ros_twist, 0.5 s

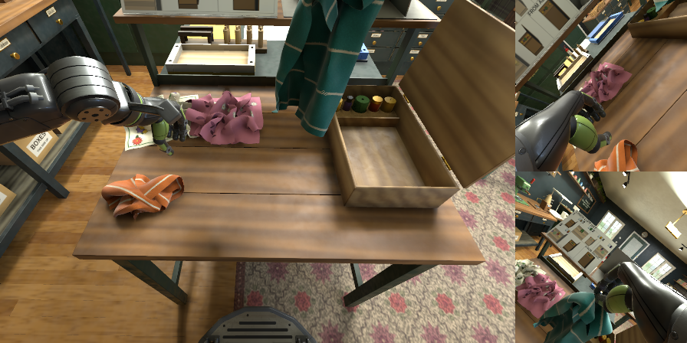R 466 -89 465, 42 10 -90, 87 22 43, 0, tips 16 43 124, 22 55 125, 3 51 124, -13 49 122, -28 50 109. L 468 192 146, 1 0 -100, -96 27 -1, 29, tips 15 -25 124, 21 -69 125, 4 -69 125, -13 -69 122, -27 -71 109. Base. Head 0 52. Camera 98 14 521, 61 -1 -79, 0 -100 1

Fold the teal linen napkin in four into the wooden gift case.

right_twist: {linear: {x: 0.000, y: 0.000, z: 0.000}, angular: {x: 0.00, y: 0.00, z: 0.00}}
right_gripper: {position: 0.000}
right_thumb: {thumb_x: 0.000, thumb_y: 0.000, thumb_z: 0.000}
right_index: {index_x: 0.000, index_y: 0.000, index_z: 0.000}
right_middle: {middle_x: 0.000, middle_y: 0.000, middle_z: 0.000}
right_ring: {ring_x: 0.000, ring_y: 0.000, ring_z: 0.000}
right_little: {little_x: 0.000, little_y: 0.000, little_z: 0.000}
left_twist: {linear: {x: 0.000, y: 0.000, z: 0.000}, angular: {x: 0.00, y: 0.00, z: 0.00}}
left_gripper: {position: 0.029}
left_thumb: {thumb_x: 0.000, thumb_y: 0.000, thumb_z: 0.000}
left_index: {index_x: 0.000, index_y: 0.000, index_z: 0.000}
left_middle: {middle_x: 0.000, middle_y: 0.000, middle_z: 0.000}
left_ring: {ring_x: 0.000, ring_y: 0.000, ring_z: 0.000}
left_little: {little_x: 0.000, little_y: 0.000, little_z: 0.000}
cmd_vel: {linear: {x: 0.000, y: 0.000}, angular: {z: 0.000}}
head: {pan: 0.00, tilt: 0.00}
